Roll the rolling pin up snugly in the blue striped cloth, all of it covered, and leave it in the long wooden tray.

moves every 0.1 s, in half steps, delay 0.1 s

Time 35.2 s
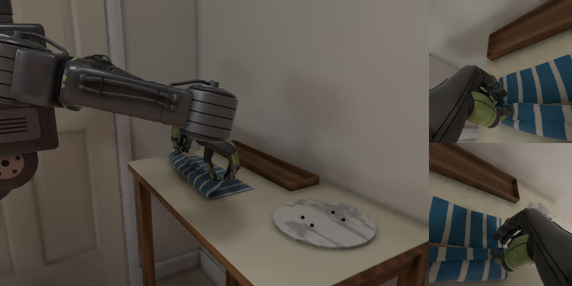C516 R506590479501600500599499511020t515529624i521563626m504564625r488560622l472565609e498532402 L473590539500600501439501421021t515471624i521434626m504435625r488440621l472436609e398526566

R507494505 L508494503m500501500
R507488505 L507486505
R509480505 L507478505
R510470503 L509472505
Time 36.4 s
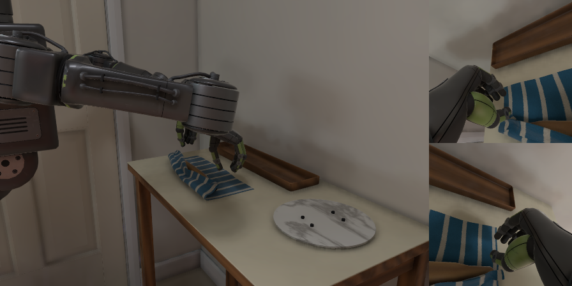C516 R510584482501600500599499511020t515529624i521564626m504564625r487565622l473567609e498529403 L476584541500600501439501421021t515471624i521435625m504435625r488435622l472434609e400523566

hold
hold
hold
hold
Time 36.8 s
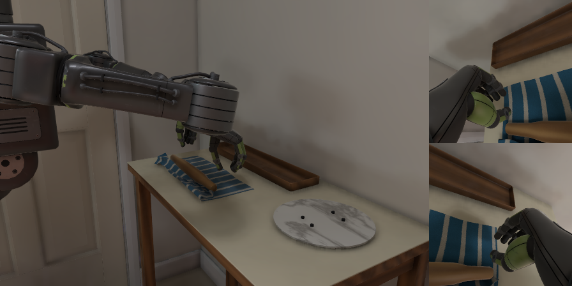C516 R510584482501600500599499511020t515529624i521564626m504564625r487565622l473567609e498529403 L476584541500600501439501421021t515471624i521435625m504435625r488435622l472434609e400523566

hold
R485498492 L485500492
R470500484e501498492 L470500482
R459502476e502498488 L459502476
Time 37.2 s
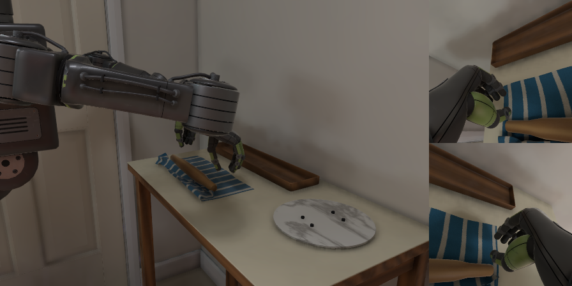C516 R508584481501600500599499511020t515529624i521564626m504564625r487565622l473567609e498529403 L475584540500600501439501421021t515471624i521435625m504435625r488435622l472434609e399523566

R453502473 L454504471
R449504472 L450504469
R451504473 L454502471
R461504478 L461504476
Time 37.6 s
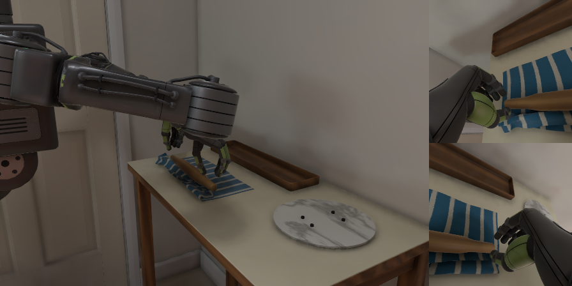C516 R497585475501600500599498511020t515529624i521564626m504564625r487565622l473567609e498530401 L465585534501600501439501421021t515471624i521435625m504435625r488435622l472434609e396525567

R472502484 L472504482
R485500492 L485500490
L494498497
hold
